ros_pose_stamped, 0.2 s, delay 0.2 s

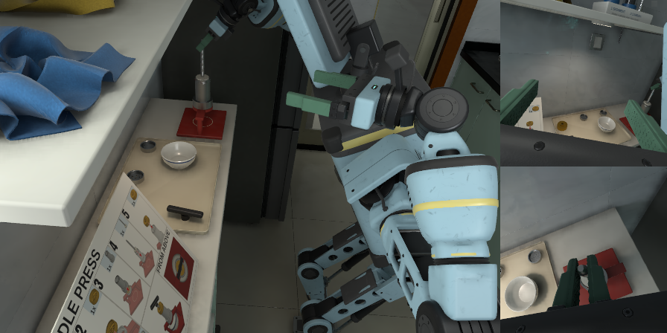R 537 -379 296, 61 -11 -78, -18 -98 0, 11. L 275 264 490, 89 -45 -7, -46 -89 -5, 110. Base. Camera 374 886 789, -2 -79 -61, -100 -3 7
right_pose: {position: {x: 0.5374, y: -0.3788, z: 0.2955}, orientation: {x: 0.941, y: -0.085, z: 0.327, w: 0.030}}
right_gripper: {position: 0.0109}
left_pose: {position: {x: 0.2746, y: 0.2636, z: 0.4897}, orientation: {x: 0.706, y: -0.190, z: 0.667, w: 0.142}}
left_gripper: {position: 0.1100}
base: {forward: 0.0000, left: 0.0000, turn_left: 0.000}

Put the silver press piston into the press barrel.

right_pose: {position: {x: 0.5373, y: -0.3787, z: 0.2785}, orientation: {x: 0.941, y: -0.085, z: 0.327, w: 0.030}}
right_gripper: {position: 0.0000}
left_pose: {position: {x: 0.2744, y: 0.2639, z: 0.4897}, orientation: {x: 0.706, y: -0.190, z: 0.667, w: 0.142}}
base: {forward: 0.0000, left: -0.0002, turn_left: 0.000}
